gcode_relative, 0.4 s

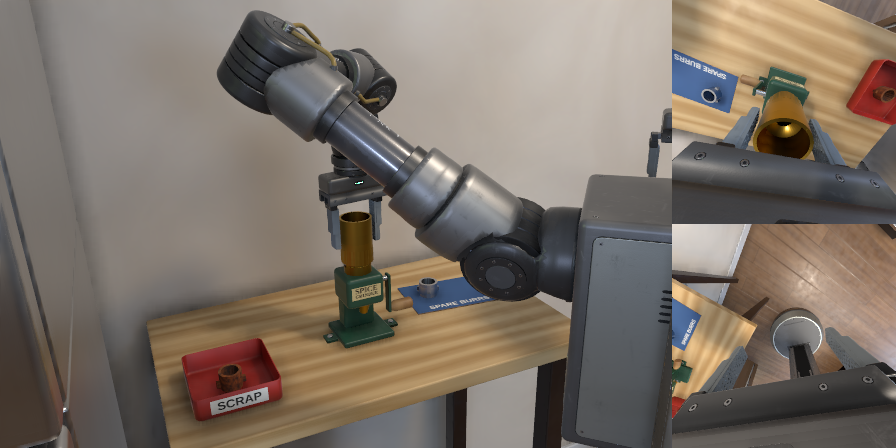R 455 29 1113, 0 0 -100, 0 -100 0, 110. L 278 556 1033, 0 0 -100, -76 65 0, 67. Camera -648 154 1436, 85 40 -35, 41 -91 -6

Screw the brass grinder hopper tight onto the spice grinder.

T2 G91 G1 X-0.3 Y-0.3 Z0.2 A-0.1 B0.0 C51.0 S66.7
